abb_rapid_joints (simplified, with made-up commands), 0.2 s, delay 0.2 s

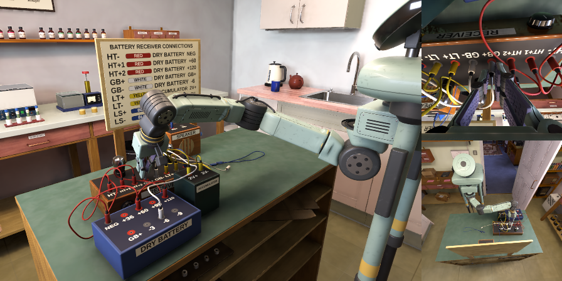R joints -20 106 -84 73 74 -106 96, 661 487 110, 50 -7 -87, 14 99 0, 10. Torso joints 604. Base. Camera -23 864 482, 68 -65 -35, -69 -73 1
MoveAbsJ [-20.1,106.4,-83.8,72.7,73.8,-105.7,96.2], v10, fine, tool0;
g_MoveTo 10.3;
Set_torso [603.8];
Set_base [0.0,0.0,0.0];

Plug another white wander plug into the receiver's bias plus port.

MoveAbsJ [-19.8,104.3,-82.4,70.1,76.0,-105.1,93.9], v60, fine, tool0;
g_MoveTo 1.2;
Set_base [0.1,0.1,0.0];
